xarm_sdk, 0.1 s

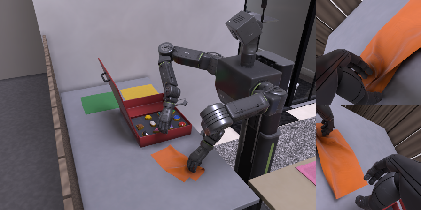R 408 -117 117, 1 0 -100, 71 71 1, 31, tips 13 17 104, 18 61 105, 4 61 105, -11 61 103, -23 63 92. L 354 92 19, 1 0 -100, -99 -14 -1, 35, tips 13 -15 105, 17 -63 105, 3 -63 105, -11 -64 102, -23 -66 92. Base. Camera 876 946 951, -31 -80 -51, -93 37 -2
right.set_servo_cartesian([408.2, -117.0, 116.8, 179.6, 0.2, 134.8])
right.set_gripper_position(325)
right.move_thumb(12.7, 17.5, 104.3)
right.move_index(17.7, 60.8, 105.0)
right.move_middle(3.7, 61.0, 104.9)
right.move_ring(-10.8, 61.2, 102.5)
right.move_little(-23.4, 63.2, 91.5)
left.set_servo_cartesian([353.9, 92.1, 18.7, -179.6, 0.0, -82.1])
left.set_gripper_position(374)
left.move_thumb(12.7, -15.3, 104.8)
left.move_index(17.4, -63.4, 105.1)
left.move_middle(3.2, -63.2, 105.3)
left.move_ring(-10.6, -64.0, 102.2)
left.move_little(-22.9, -65.6, 91.7)
base.move(0.0, 0.0, 0.0)

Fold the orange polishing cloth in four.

right.set_gripper_position(321)
right.move_thumb(12.8, 17.1, 104.3)
right.move_index(17.7, 61.2, 105.0)
right.move_middle(3.6, 60.9, 105.0)
right.move_ring(-10.8, 61.1, 102.5)
right.move_little(-23.3, 63.6, 91.5)
left.set_servo_cartesian([357.4, 93.3, 35.4, -179.6, 0.0, -87.1])
left.set_gripper_position(372)
left.move_thumb(12.8, -14.5, 104.0)
left.move_index(17.7, -64.3, 105.0)
left.move_middle(3.0, -63.2, 105.0)
left.move_ring(-10.6, -64.0, 102.1)
left.move_little(-22.8, -65.7, 91.6)
base.move(0.1, 0.2, 0.0)
